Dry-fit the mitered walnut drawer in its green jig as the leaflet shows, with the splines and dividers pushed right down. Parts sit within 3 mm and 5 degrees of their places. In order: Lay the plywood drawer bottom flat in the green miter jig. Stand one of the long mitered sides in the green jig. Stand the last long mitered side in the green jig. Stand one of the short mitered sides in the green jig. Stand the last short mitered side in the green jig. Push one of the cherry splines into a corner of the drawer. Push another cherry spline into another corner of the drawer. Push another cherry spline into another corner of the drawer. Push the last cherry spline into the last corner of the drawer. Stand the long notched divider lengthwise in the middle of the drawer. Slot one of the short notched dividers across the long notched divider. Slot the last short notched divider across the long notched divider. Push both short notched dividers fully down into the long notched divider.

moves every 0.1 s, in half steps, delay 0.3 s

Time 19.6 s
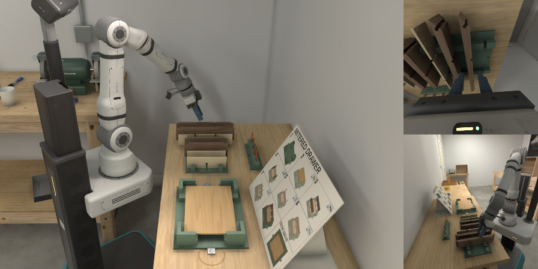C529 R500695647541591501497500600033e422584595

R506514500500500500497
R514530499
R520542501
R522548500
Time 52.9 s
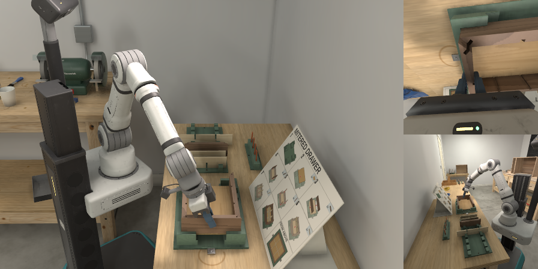C529 R510699477539592501498499600015e443599545

R500510498
R500508498
R500508500500500496500
hold
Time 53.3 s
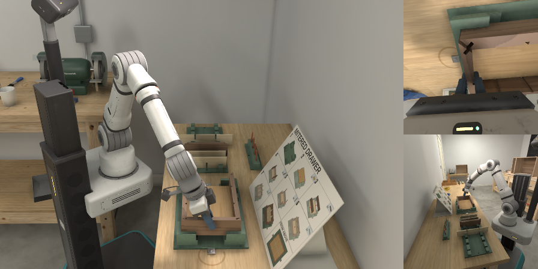C529 R510702477539592502498499600015e444599544

hold
hold
R500502500500500500512
hold
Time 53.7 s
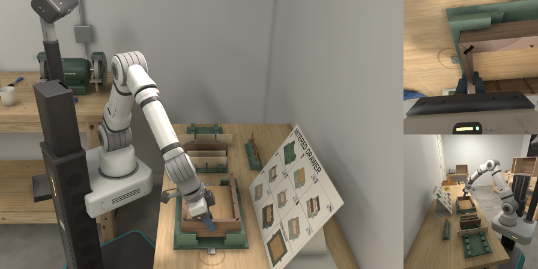C529 R510703477540592502498499600015e444600543

hold
hold
hold
hold
R500476500
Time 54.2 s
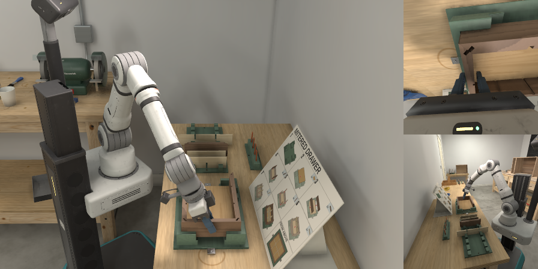C529 R510703477540592502498499600027e444600543

R498450502
R497432514
R499434534
R497450566
R493472595500500500503
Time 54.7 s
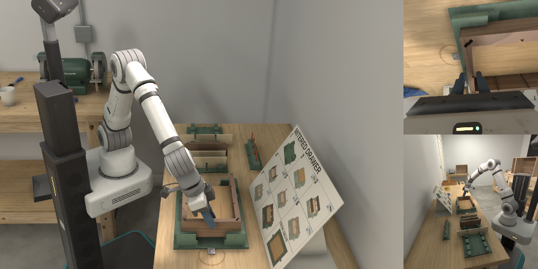C529 R510696477540592501498499600027e443598545

R492486607
R494492609500500502500
R494496609
R492498611
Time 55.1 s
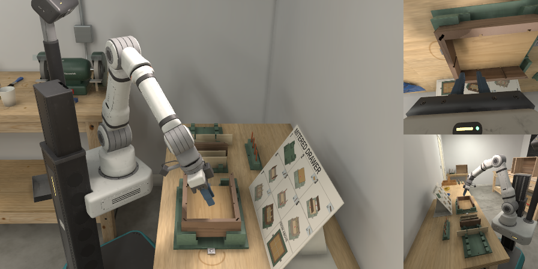C529 R509687493540591501498500600029e437591557

R492498609
R492500609
R494502609
R492502609500498500503
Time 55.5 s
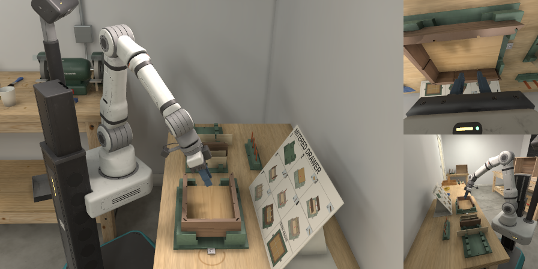C529 R508686516540592501498500600030e430586573

R492504609
R492504609
R494506609502500502500
R494506609
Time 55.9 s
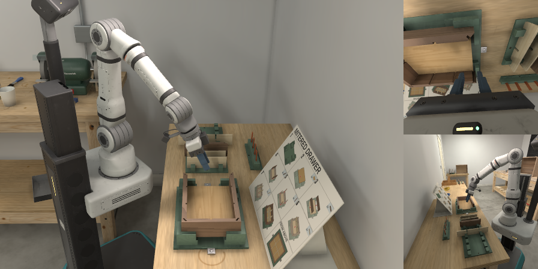C529 R506687539539592500498501600030e420584585

R494508609
R492510609
R494512609
R494514607
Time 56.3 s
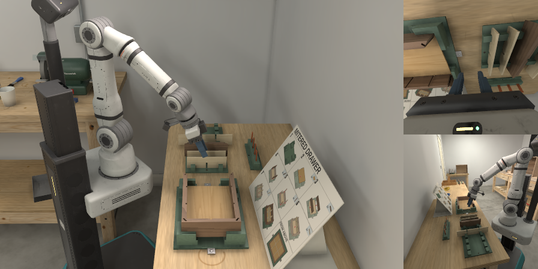C529 R504688562539592500498501600033e409584592

R494516603
R495518597
R496518579502500502500
R498516558
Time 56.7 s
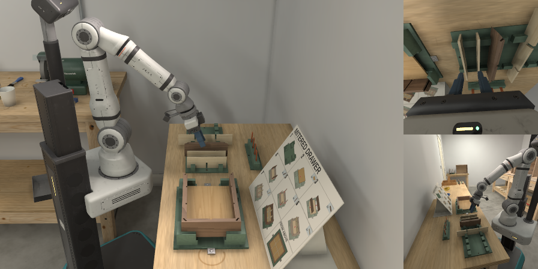C529 R503691585539592500498501600033e403584590

R500508532
hold
hold
hold
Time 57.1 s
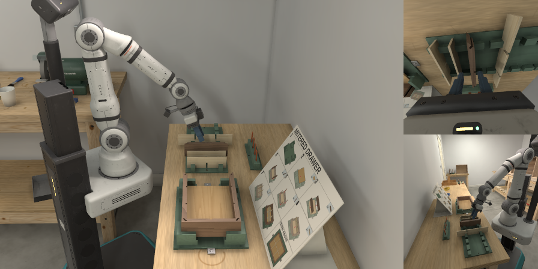C529 R502694600538592500498500600033e405584587

hold
R506514500500500500497
R514530499500500500496
R520544501
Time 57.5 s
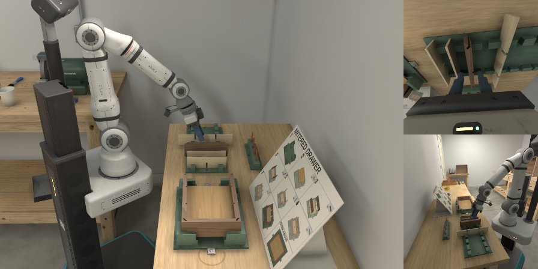C529 R502694600538592501498500600033e405584587

R520548501
R518544501
R514534499
R508518499
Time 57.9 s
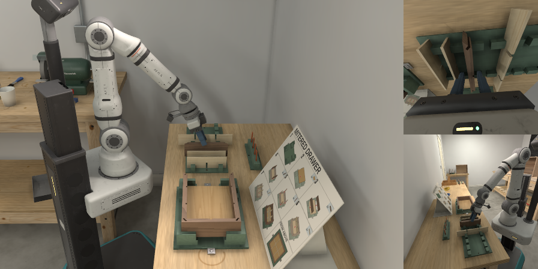C529 R505701600538593501498500600029e413584589

R502506500500500500497
R500500500500498500497
R500500500500498500473
hold
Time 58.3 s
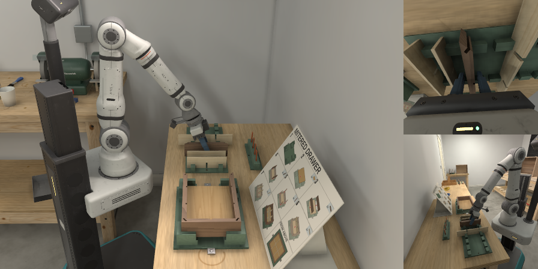C529 R507707600538593501498500600029e422584590

hold
hold
hold
hold
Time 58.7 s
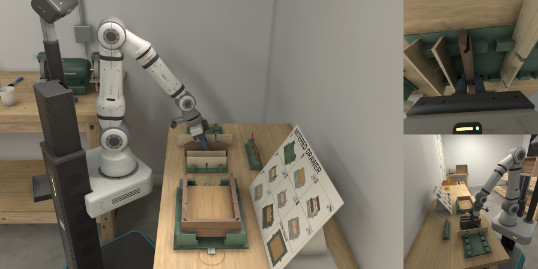C529 R507707600538593501497500600015e423584590

R500476500
R500450500
R498422500500502500500
R500412498500504500500
R501430486500518500500
R500458476500530500500
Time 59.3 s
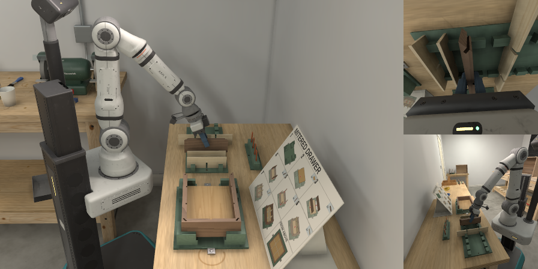C529 R507700600538593501497500600015e418584589

R502478472500536500500
R502484472500538498500
R502488472500538498500
R500490472500538500500
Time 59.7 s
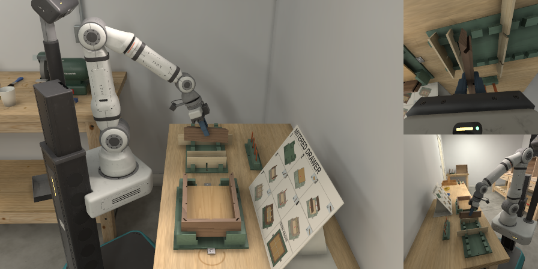C529 R507688597537593495513500599015e407584588

R500490470500538500500
R500490472500538500500
R500490472500538500500
R500492472500538500500
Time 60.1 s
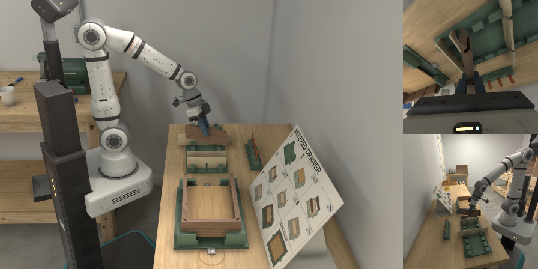C529 R507685591535592485540500592015e407584588

R500492472500538500500
R500492472500538500500
R498494472500538500500
R498494474500538500500
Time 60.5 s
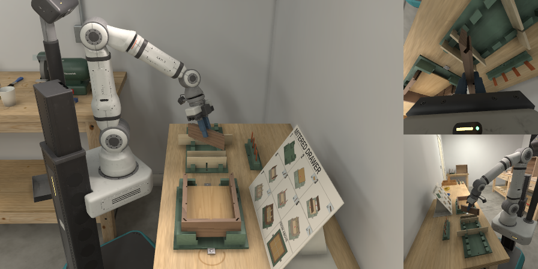C529 R507683585530592476564500577015e408584588

R498494474500536500500
R500494474500536500500
R500494472500538500500
R498494474500538500500
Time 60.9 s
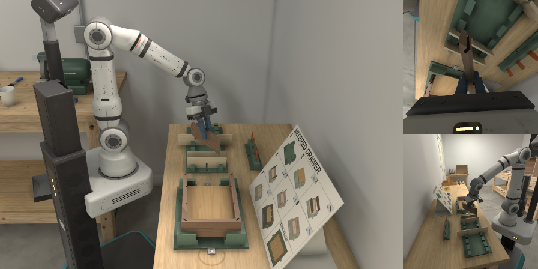C529 R507682579522592469583500556015e412584589

R498494474500538500500
R498494474500538500500
R498496474500538500500
R496496474498536500500
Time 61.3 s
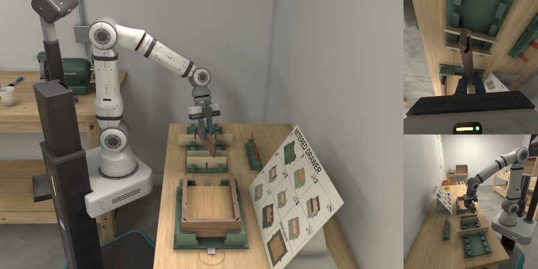C529 R507681573512593464595499531015e416584589

R498494476498536500500
R498496476500538500500
R498496476500538500500
R498496474500538500500
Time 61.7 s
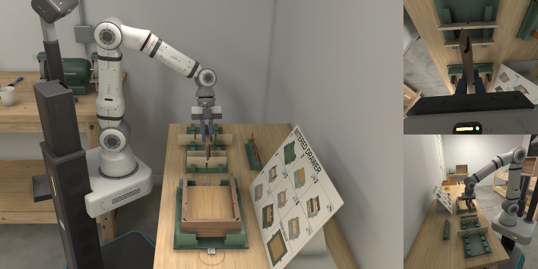C529 R506680568502592462600500504015e421584589

R498496476500538498500
R498498476500536500500
R498496476500536500500
R498498476500538500500
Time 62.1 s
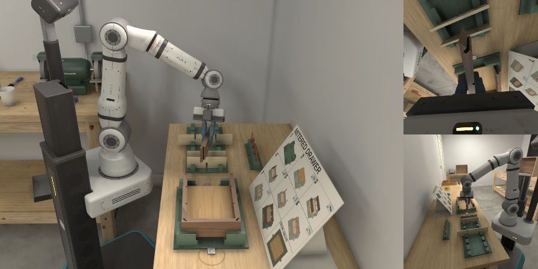C529 R506679563491592463597499476015e426584589

R498498478498538500500
R498498478498536500500
R498498478500536500500
R498498476500538500500
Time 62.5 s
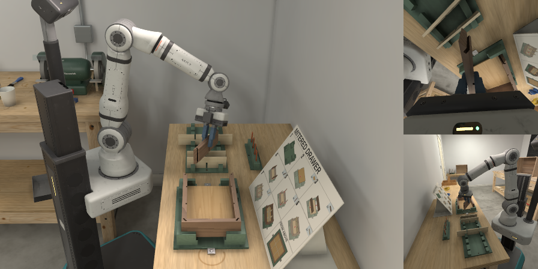C529 R506679558481592467586499450015e432585587

R498500476500538500500
R500500478500538500500
R498500478500538500500
R501500480500536500500
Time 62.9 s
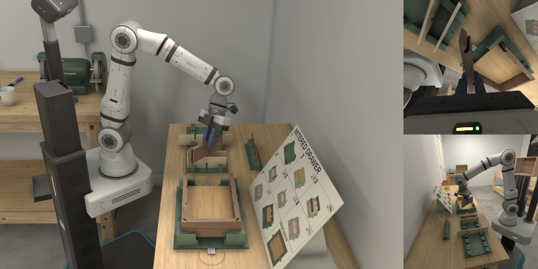C529 R505679553473592473569499428015e437586585

R500500478500536500500
R500502478500538500500
R500502478500538500500
R499504480498538500500
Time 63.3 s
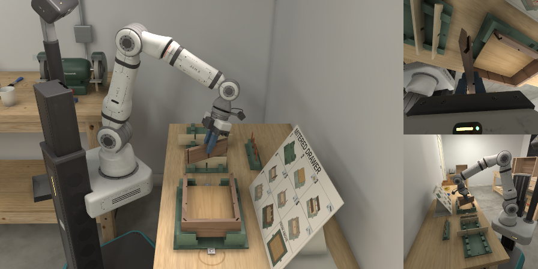C529 R505679548466592481547499412015e442587582

R501506480498536500500
R501512480500534500500
R501530484500528500500
R501550490500518500500
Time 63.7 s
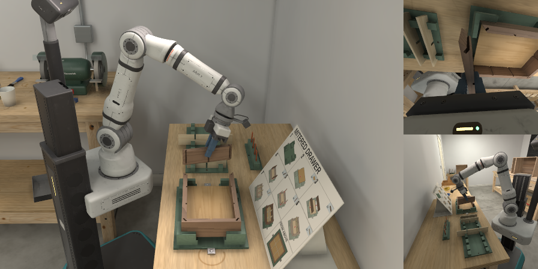C529 R505680544462592491520498402015e446589578

R502558496500508500500
R502552498
R500530500
hold
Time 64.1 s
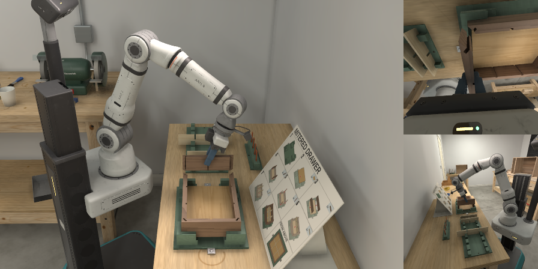C529 R506688541461592498503499400015e450591574

hold
hold
R500502498
R500504496
R500508494
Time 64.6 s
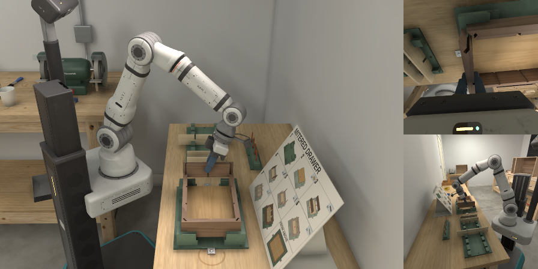C529 R506693541461592498502499400015e453592573

R499508492
R499506492
R501504492
R502504494
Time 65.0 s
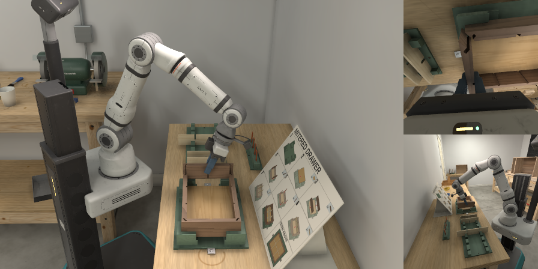C529 R506695540461592498503499400015e454593573

R502506496
R500508498502500500500
R500510500
R500510500
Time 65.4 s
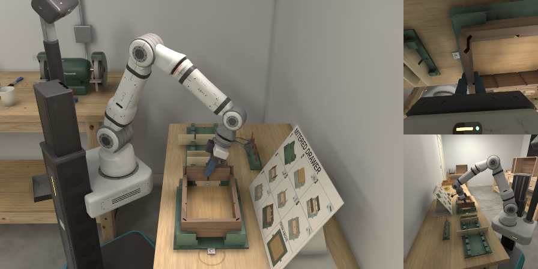C529 R506696538461592498503499400015e455593572

R500510502500500502500
R500510502
R500508502500500504500
R500508502
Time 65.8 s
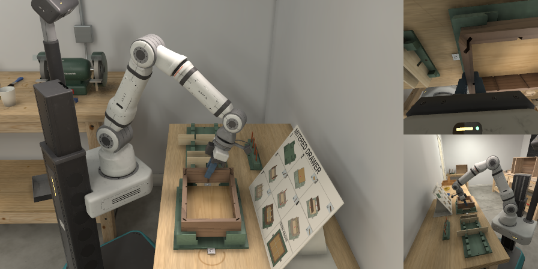C529 R506698538461592499503500400015e456594571

R500508502
R500508502502500500500
R500510502
R500510502
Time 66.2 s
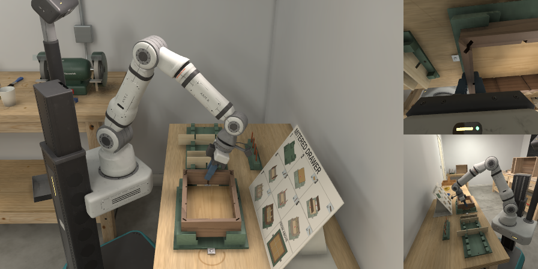C529 R506700538459591498503499400015e458595570

R498510502502500498500
R498508502502500496500
hold
hold
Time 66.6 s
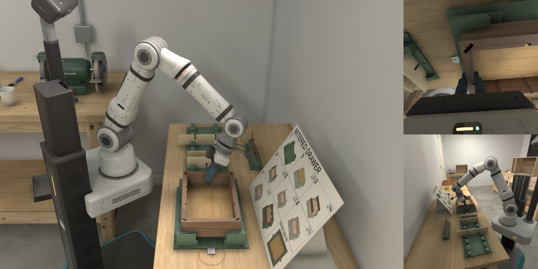C529 R506702538459591499503500400015e459596570

R500500500500500500500
hold
hold
hold
R500500500500500500512
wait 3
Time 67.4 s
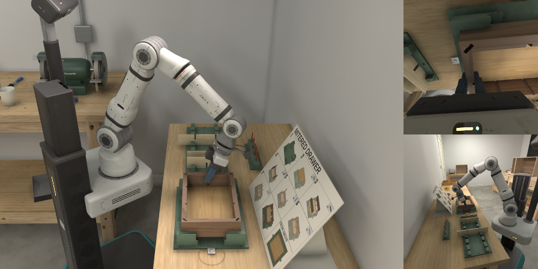C529 R506702538461592499503500400015e458595570

hold
hold
R500478502
R500454502
R502436506502496498500
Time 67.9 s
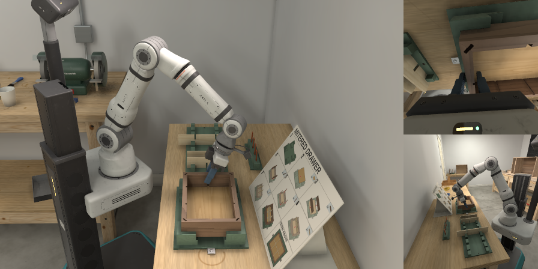C529 R506703538461592499503500400027e458595570

R511432513502490498500
R524448524502478496500
R535472534502468494500
R539486537504464494500
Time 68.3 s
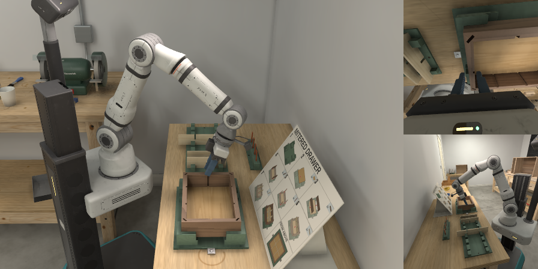C529 R506693539462592499505501400027e454593572

R541490539504464494497
R541494539502464494500
R541496539502464494500
R541496539502464496500
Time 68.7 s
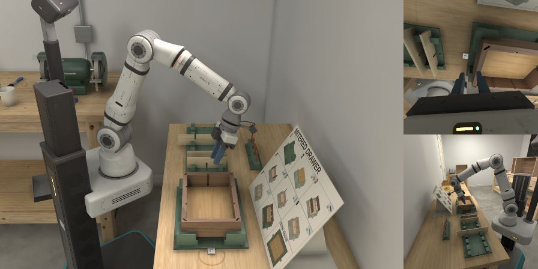C529 R514686546467594492527502404027e452592576

R539496537500464496500
R539498537500464496500
R541500539500464498500
R541502539500464498500
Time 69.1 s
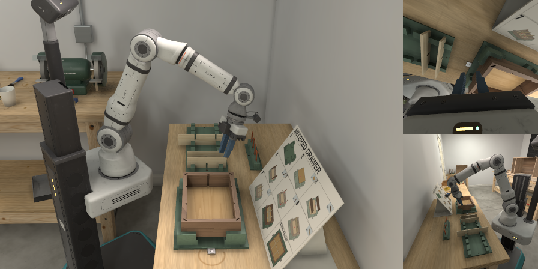C529 R522685555473595485552501415024e454592580

R541502539498464498500
R539502539498464498500
R541502539498464498500
R541504537496464500500
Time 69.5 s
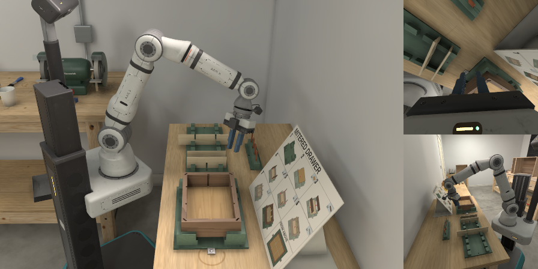C529 R531686563480595478573500431024e457593584

R539506537496464500500
R541506539496464500500
R541506539494464502500
R541510539494464502500
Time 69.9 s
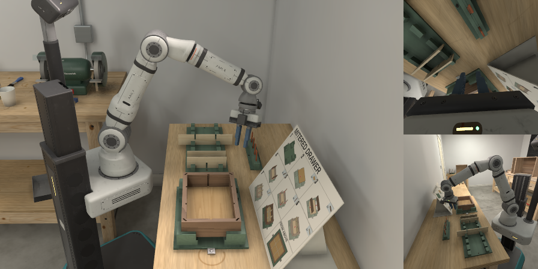C529 R540686571487595471588498453024e460594588

R541512539494464502500
R539512535492466503500
R537514533492470503500
R528516528494476502500
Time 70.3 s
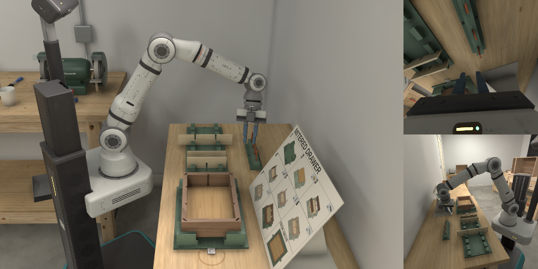C529 R548688579494593465598499479024e465597592

R519512519496482502500
R511508511498490502500
hold
hold
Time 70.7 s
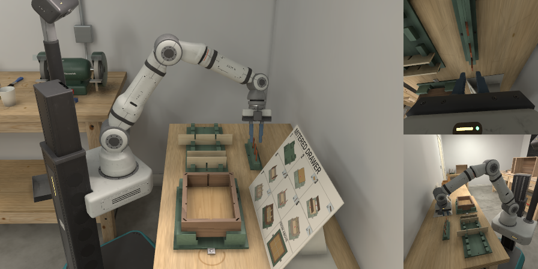C529 R555691586499591460600500499024e470600597

hold
hold
R499518490500500500495
R499536482500500500492
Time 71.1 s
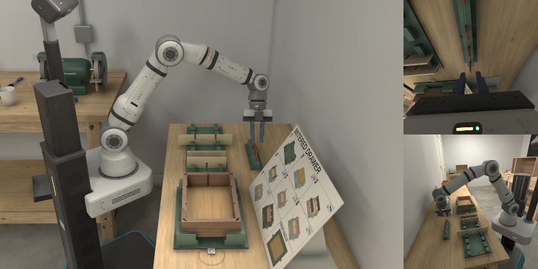C529 R556692587500591459600501502024e471601598

R501544480
R501538482
R499524490
hold
hold
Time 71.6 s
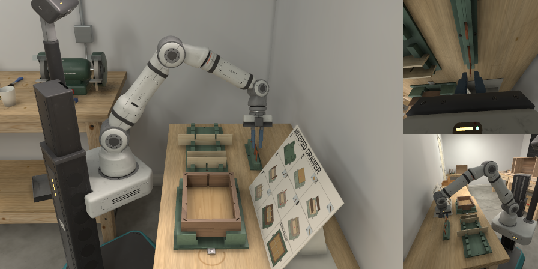C529 R556698584500591459600501502016e473602597

R500498500500500500484
hold
hold
hold
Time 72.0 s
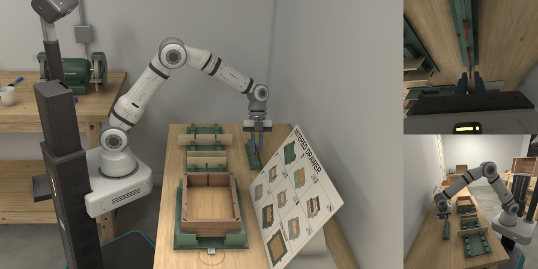C529 R556701583500591459600501502016e474603596

hold
hold
R500476500
R498450498
R495428486500498498500
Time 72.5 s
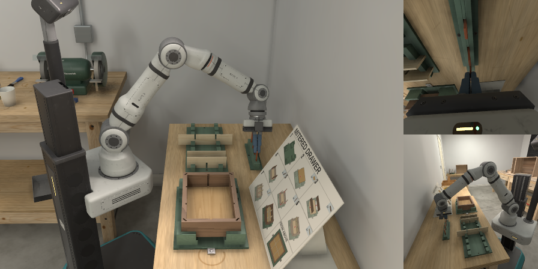C529 R556701583500591459600501502003e474603596

R494424470502496498500
R483438439502490496500
R471458412502484496500
R462472401502482494500
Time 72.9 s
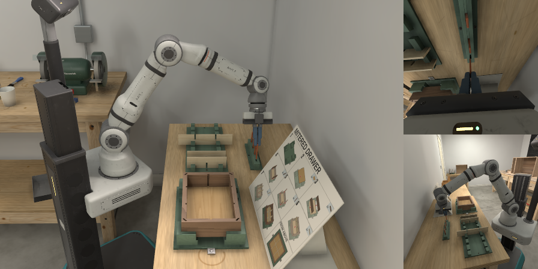C529 R556690581501591459600500503003e470600596

R458476401502482494500
R453480403502482496500
R451482403502482496500
R451482405502482494500
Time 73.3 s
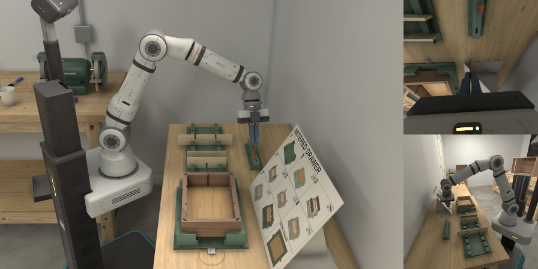C529 R550681563509592462599496514003e459594589

R447484408502482494500
R445484408502480496500
R445486408504480496500
R443488408504482496500
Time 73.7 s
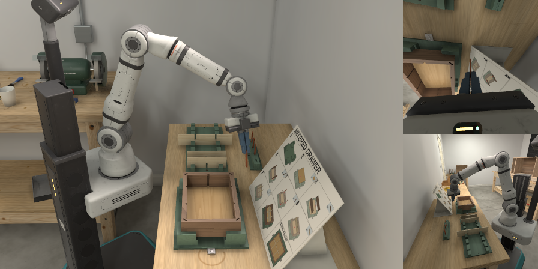C529 R539678542518592465596492528003e446589583

R441490408504482496500
R441490410502480496500
R439490412502480496500
R437492412504482496500
